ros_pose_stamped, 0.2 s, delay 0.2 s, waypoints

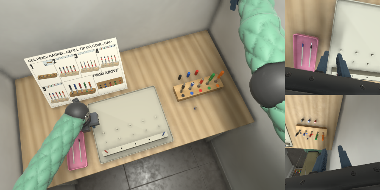R 994 -383 413, -30 -8 -95, 28 -96 0, 30. L 835 360 108, 0 0 -100, -18 -98 0, 22. Base. Camera 534 220 1068, 34 -14 -93, -38 -92 0
right_pose: {position: {x: 0.9937, y: -0.3832, z: 0.4131}, orientation: {x: 0.978, y: 0.140, z: -0.155, w: 0.020}}
right_gripper: {position: 0.0296}
left_pose: {position: {x: 0.8350, y: 0.3599, z: 0.1084}, orientation: {x: 0.996, y: -0.089, z: -0.001, w: 0.000}}
left_gripper: {position: 0.0220}
base: {forward: 0.0000, left: 0.0000, turn_left: 0.000}

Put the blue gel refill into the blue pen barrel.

right_pose: {position: {x: 0.9933, y: -0.3820, z: 0.4143}, orientation: {x: 0.978, y: 0.140, z: -0.155, w: 0.020}}
left_pose: {position: {x: 0.8084, y: 0.2475, z: 0.1348}, orientation: {x: 0.996, y: -0.089, z: -0.001, w: 0.002}}
base: {forward: 0.0000, left: -0.0006, turn_left: -0.001}
